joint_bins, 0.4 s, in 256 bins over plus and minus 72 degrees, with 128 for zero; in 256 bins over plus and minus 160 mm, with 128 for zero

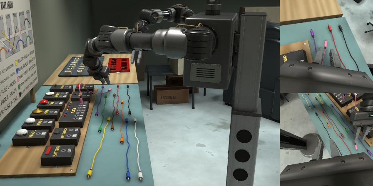R joints 103 55 -98 119 -51 25 71, 459 -187 181, -4 64 -77, 100 6 0, 23. L joints 91 -9 -117 48 -30 37 73, 621 -154 65, -8 -64 -77, -99 11 1, 23. Torso joints 709. Base. Camera -104 1410 536, 31 -90 -30, -95 -32 -1

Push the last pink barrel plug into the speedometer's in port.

128 128 128 128 128 128 128 52 120 119 127 116 129 124 130 53 128 128 128 128
